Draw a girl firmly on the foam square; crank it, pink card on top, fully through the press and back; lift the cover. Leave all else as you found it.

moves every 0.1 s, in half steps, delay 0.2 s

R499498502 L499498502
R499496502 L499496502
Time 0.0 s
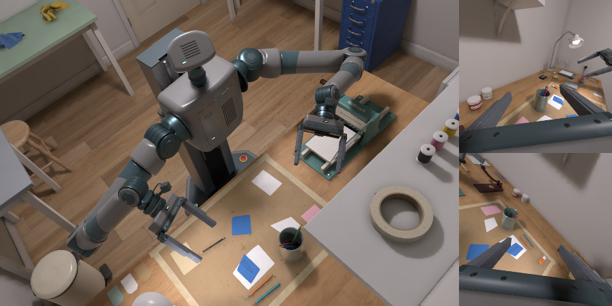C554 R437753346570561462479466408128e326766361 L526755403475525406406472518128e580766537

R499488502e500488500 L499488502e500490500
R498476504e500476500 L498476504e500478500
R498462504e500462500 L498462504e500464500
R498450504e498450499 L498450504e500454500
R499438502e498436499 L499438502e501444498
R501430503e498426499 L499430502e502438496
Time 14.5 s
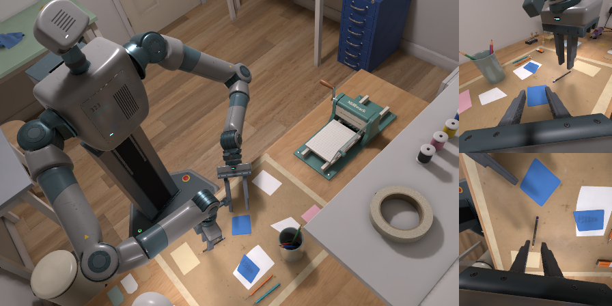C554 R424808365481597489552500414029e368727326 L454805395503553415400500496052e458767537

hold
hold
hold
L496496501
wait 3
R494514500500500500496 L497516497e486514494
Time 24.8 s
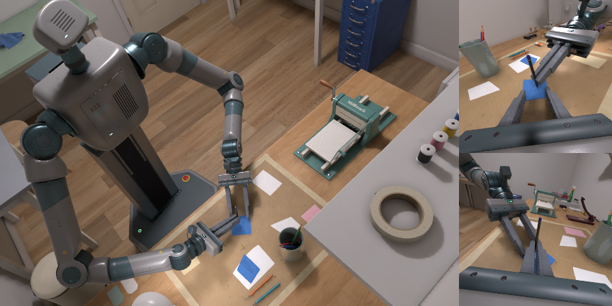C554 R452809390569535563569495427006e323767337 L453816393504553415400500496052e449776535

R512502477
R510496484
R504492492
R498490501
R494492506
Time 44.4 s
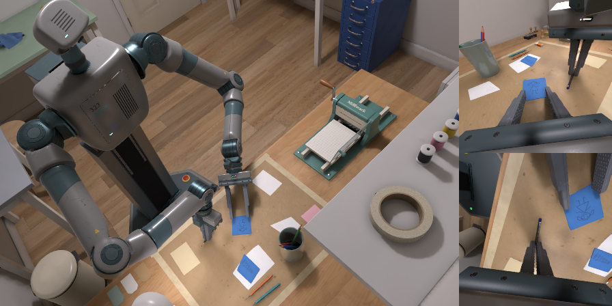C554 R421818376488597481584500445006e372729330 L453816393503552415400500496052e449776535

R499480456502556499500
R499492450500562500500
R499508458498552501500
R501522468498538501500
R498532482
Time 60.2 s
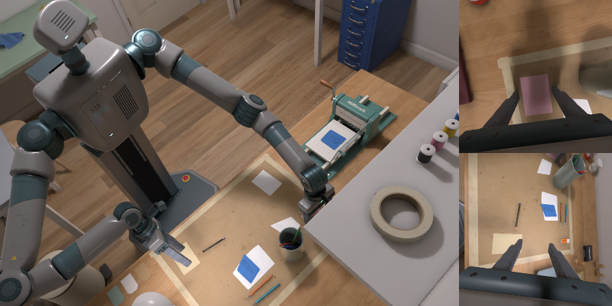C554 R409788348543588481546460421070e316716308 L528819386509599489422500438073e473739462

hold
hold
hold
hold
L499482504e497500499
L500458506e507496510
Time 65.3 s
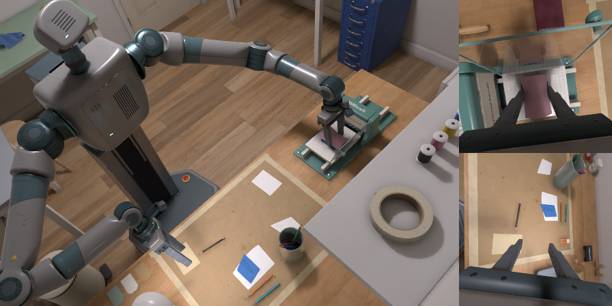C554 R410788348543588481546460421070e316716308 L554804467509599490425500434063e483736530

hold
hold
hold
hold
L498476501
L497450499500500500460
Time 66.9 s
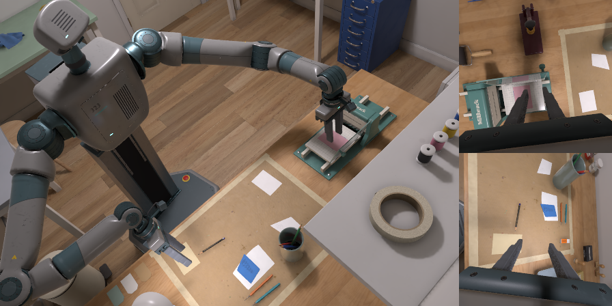C554 R410788348543588481546460421070e316716308 L548772446507599491425500434038e489726518

L535530439
L526554462
L515564483
L508562493
L504544499
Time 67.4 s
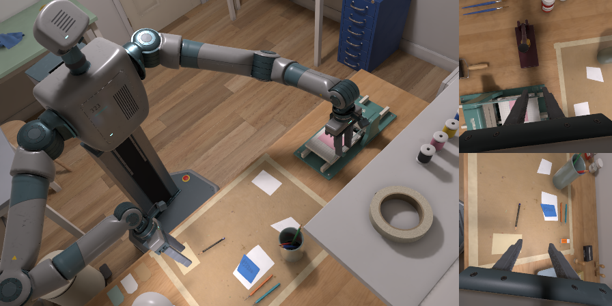C554 R410788348543588481546460421070e316716308 L554774431506600493425500434038e491721498

L500524500499500498477
hold
hold
hold
hold
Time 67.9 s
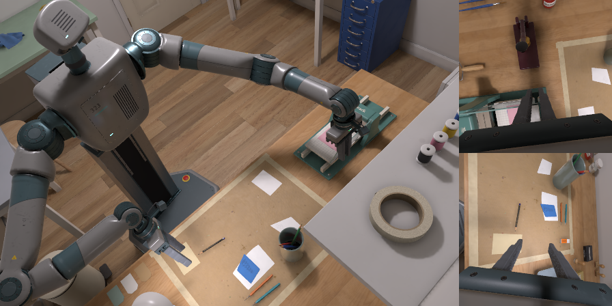C554 R410788348543588481546460421070e316716308 L554781430507599492425500434018e490724496

hold
L490494509494500495500
L481488521489500491500
L468484537480500483500e488548609
L455482552474500479500
L446486563469500474500
L440496569468500472500
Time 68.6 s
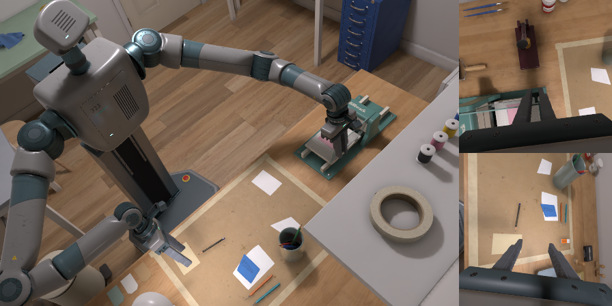C554 R410788348543588481546460421070e316716308 L552779433513598485425500434018e490728505

L439508572466500471500
L438518570468500472500
L439530567472500477500
L443540564478502482500
L447548557486502488500
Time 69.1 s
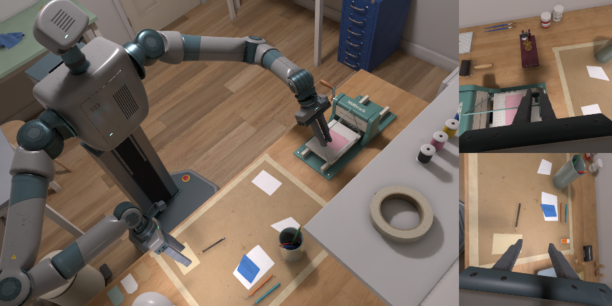C554 R410788348543588481546460421070e315716308 L540779447532587464425500434018e480737541

L453554550491502492500
L461558542494500494500
L465560536
L472556530497500497500
L477550522497500497500
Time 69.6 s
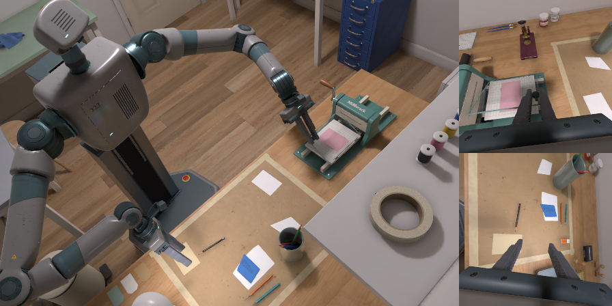C554 R410788348543588481546460421070e316716308 L531790457539581456425500434018e468738563

L482540516
L487530512497500499500
L488522510
L490516507
L492512507
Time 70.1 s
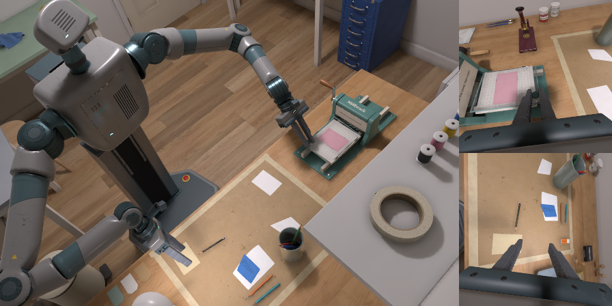C554 R410788348543588481546460421070e316716308 L528800460541579454425500434018e463740568

hold
L493502504
L493500504503500501520
hold
hold
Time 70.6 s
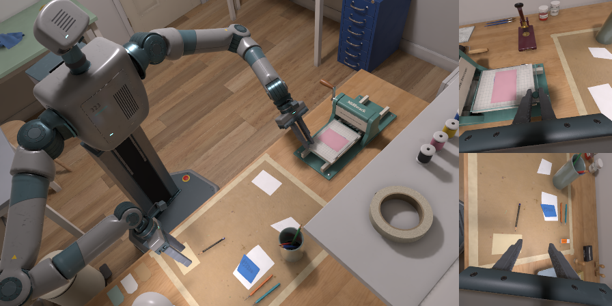C554 R410788348543588481546460421070e316716308 L528802461541578453425500434018e462741568

L498496501500500500500
hold
hold
L498498501
hold
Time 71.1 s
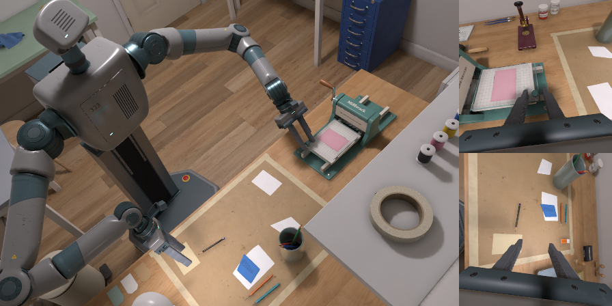C554 R410788348543588481546460421070e316716308 L527802461541579454425500434038e462740569

hold
L492478509
L485456519500500500512
L480430536501500497500
L479412553503500497500
L491406576507500496500
L505410595510500493500
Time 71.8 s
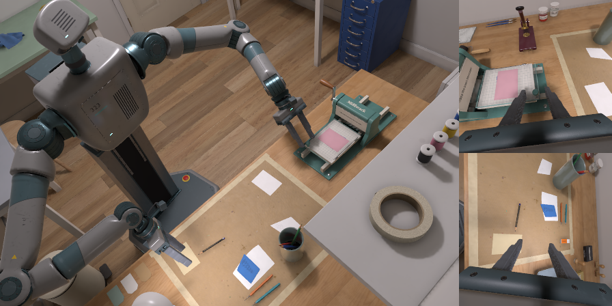C554 R410788348543588481546460421070e316716308 L526797464541579454425500434050e462736572

L517418608516500491500
L525422614517500488500
L528424617517500488500
L529424619517500488500
L532428622518500490500
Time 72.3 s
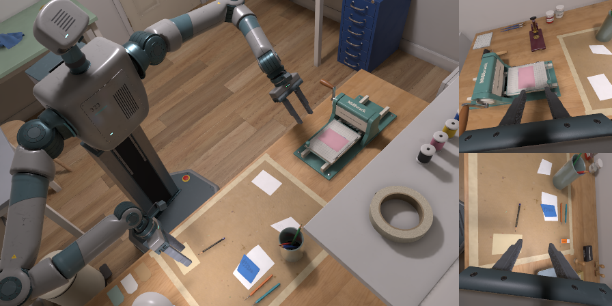C554 R410788348543588481546460421070e316716308 L527780482545580460426509434050e461709585

L538436622516500491500
L551458620513498494500
L563484614509498495500
L571512597
L572532576
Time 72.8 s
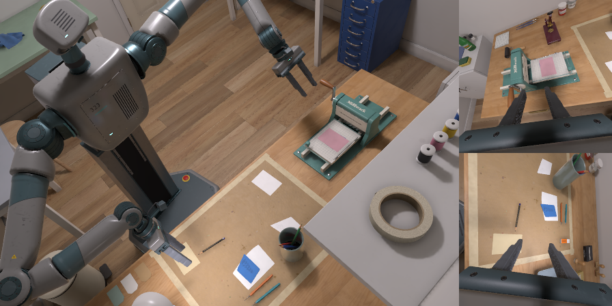C554 R410788348543588481546460421070e316716308 L534767507551580469427522436050e457670587

L566548542
L557556514
L547556496
L536550489
L520534491
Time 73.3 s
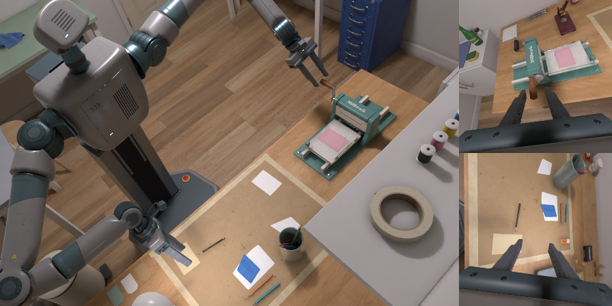C554 R410788348543588481546460421070e316716308 L548773520552581471427524436050e459671586

L509516495499500498460
L501502497501500497460
L497498499502500499468
hold
hold
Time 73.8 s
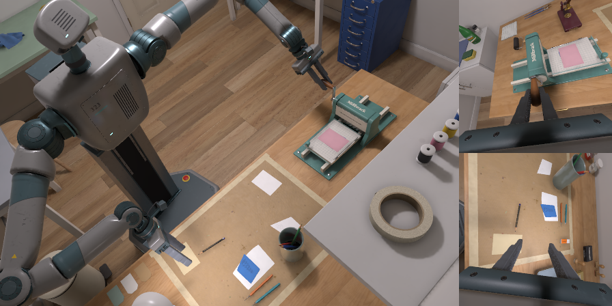C554 R410788349543588481546460421070e316716308 L554780519552580471427524436022e460687587

hold
hold
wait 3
Re502498499 Le497516503
hold
Le495522506
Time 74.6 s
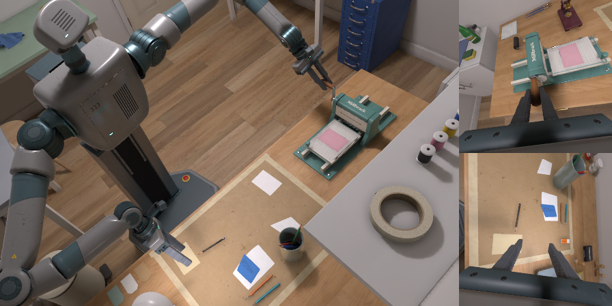C554 R410788349543588481546460421070e316716308 L554780519552581472427524436022e460688587

hold
L501496502
L509492510
L524494522
L546504540
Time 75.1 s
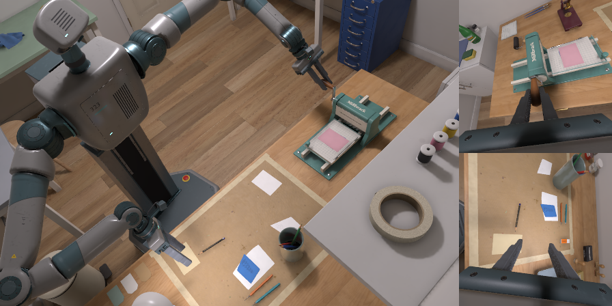C554 R410788349543588481546460421070e316716308 L554780519552581472427524436022e460690588

L561528554
L566566557e505594488
L557602549e506616479
L533632532501500497500e506626473
L504642507
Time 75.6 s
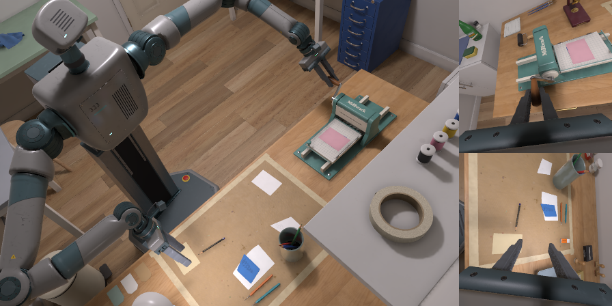C554 R409788348543588481546460421070e316716308 L562785527551581470426523436023e460697587

L469626476
L441600453
L420568433
L406540421
L400500414
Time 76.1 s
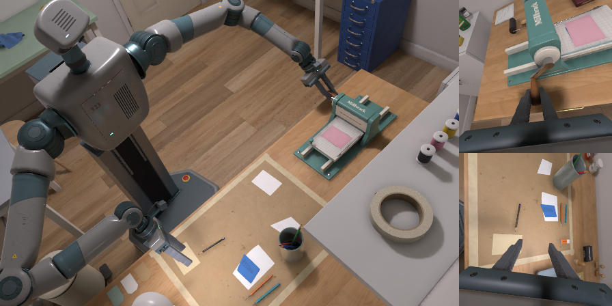C554 R410788349543588481546460421070e316716308 L561810526551580470427523436023e460717584

L402458415
L419412429
L440384448
L467362468
L496356493
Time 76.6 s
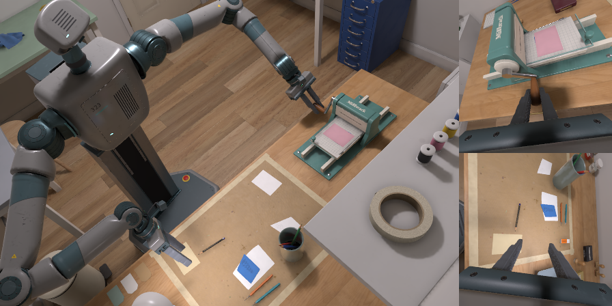C554 R410788348543588481546460421070e315716308 L544807511551581471427523436023e458715586

L525368519
L554388544
L577418566
L595454581
L603498587
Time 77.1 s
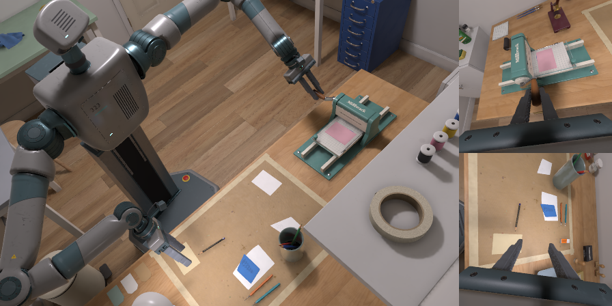C554 R409788348543588481546460421070e316716308 L545783512550581469426521436023e460690588

L603538587
L584584574
L561618554
L530642528
L498640501
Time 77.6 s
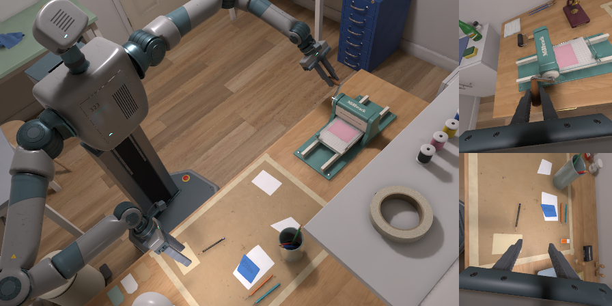C554 R410788348543588481546460421070e316716308 L563786527551581470426523436023e459698588

L464622473
L441594452
L426556439
L426532439
L446510456
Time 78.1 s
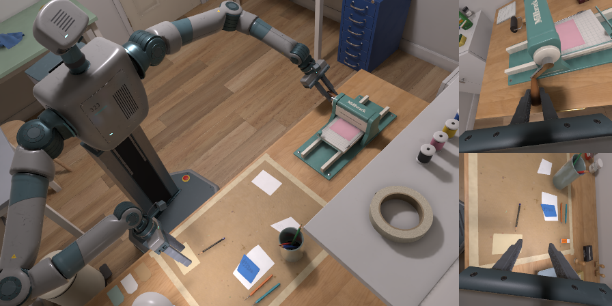C554 R410788349543588481546460421070e316716308 L561810526552580472428524435022e457723584

hold
hold
hold
hold
hold
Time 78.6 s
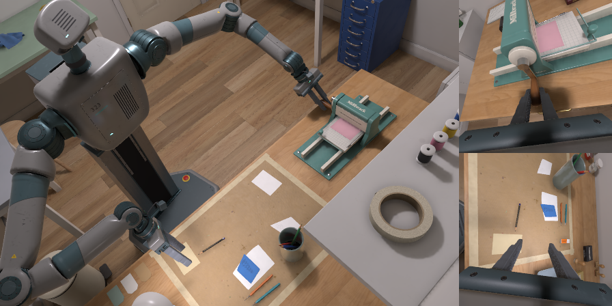C554 R410788349543588481546460421070e315716308 L554813520552581471427523435023e456724585

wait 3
L494496494e491526497
Le482540497
Le475554495
Le474558491
L494496494e472560490
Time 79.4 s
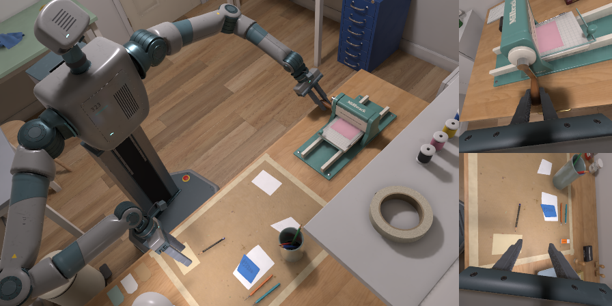C554 R410788349543588481546460421070e316716308 L554813520552581471427523435022e454726585

L479496481e473550494
L459494465e474540498
L439474446e477520507
L426444437e481500514
L433406441e495468523
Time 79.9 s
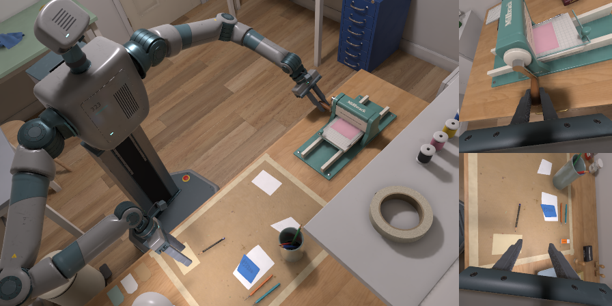C554 R410788349543588481546460421070e316716308 L551813517552581471427524435022e449735584

L448374455
L479360479
L507356502e520416523
L539378532e519432513
L566406555e516450505
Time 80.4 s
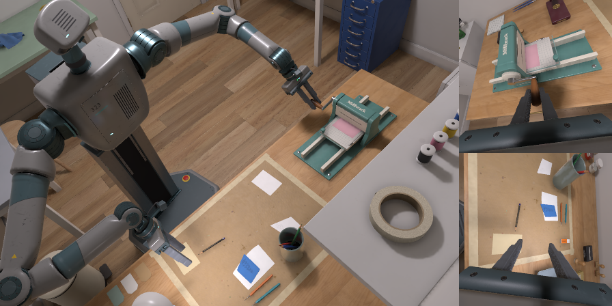C554 R410788348543588481546460421070e316716308 L541794509551581471427523436023e448729588

L588440573
L602472585
L603516587
L595560583
L570602564
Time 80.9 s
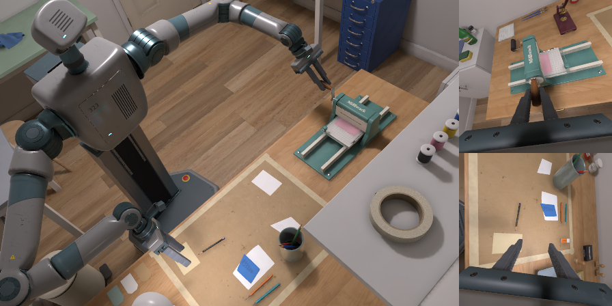C554 R409788348543588481546460421070e316716308 L554779519550581469426521436022e451717590

L548628546
L516638516
L484634488
L452610461
L426582439e468560493
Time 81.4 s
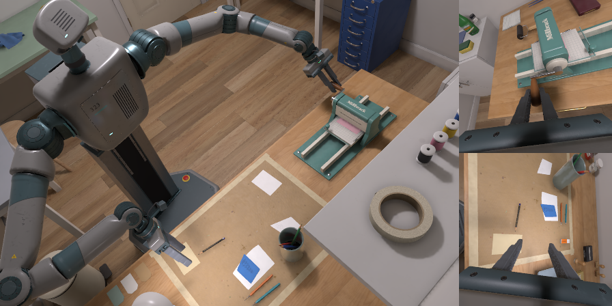C554 R410788349543588481546460421070e316716308 L566799530552580470427523436023e454727584

L406548422
L397512413
L397470413
L408436422
L431396440
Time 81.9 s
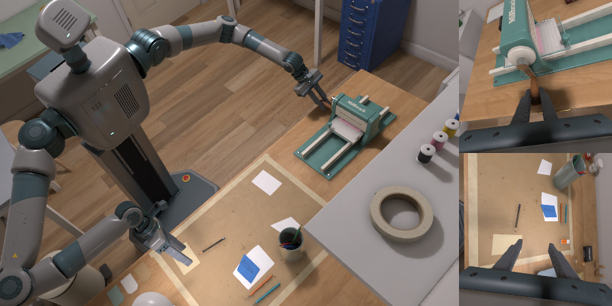C554 R410788349543588481546460421070e316716308 L552813518552581472428524435023e449738583

L453370458
L484358484
L514360510
L542382535
L568410556
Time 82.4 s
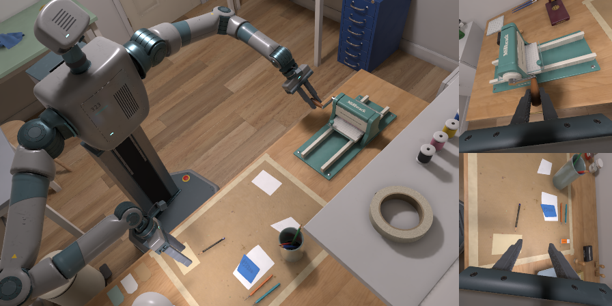C554 R410788348543588481546460421070e316716308 L542793509551581471427523436023e448730588

L588442573
L597474583
L598522584
L592566580
L570606564
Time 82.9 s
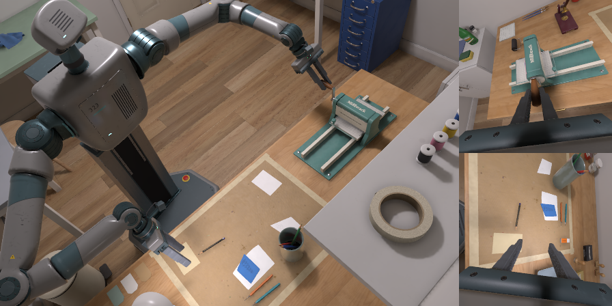C554 R409788348543588481546460421070e316716308 L554779520550581469426521436023e452717590

L545632543
L507638510
L478630482
L452602461e478572482
L435570445
